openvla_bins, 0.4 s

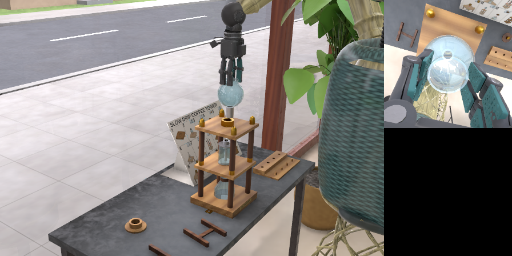R 144 -181 1592, -1 93 36, 58 -29 76, 54. Base. Camera 919, 1 -93 -36

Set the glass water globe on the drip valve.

123 138 135 128 128 128 101 128 128 128
